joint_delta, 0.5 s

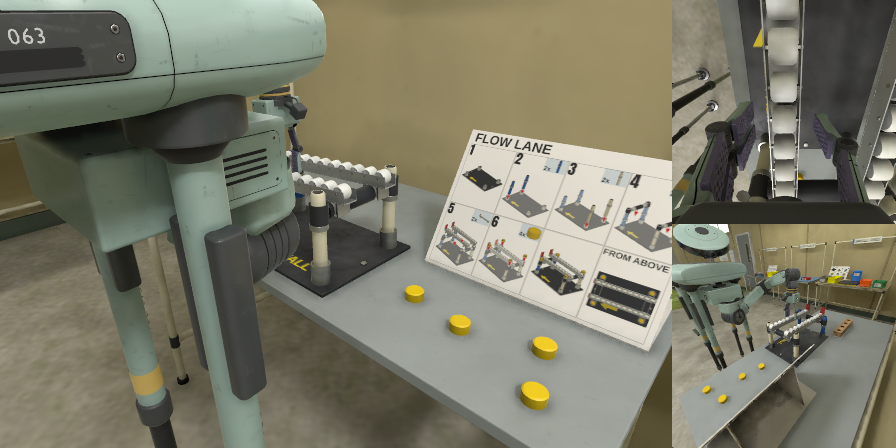R joints -105 106 65 114 -119 -104 -105, 506 258 198, 0 -6 -100, 100 -5 0, 62. Torso joints 602. Base. Camera -71 -458 485, 65 63 -42, 69 -72 -2

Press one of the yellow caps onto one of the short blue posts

R629556435470431455594499 B500500500
